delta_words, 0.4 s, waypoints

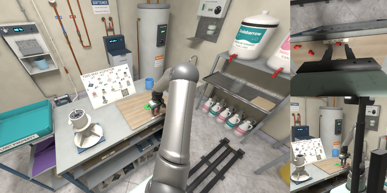R 83 678 615, 0 100 0, -85 0 -53, 40. Base. Camera 737, 0 65 76, 100 0 0

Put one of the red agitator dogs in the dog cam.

R right 1 down 28 cw 3
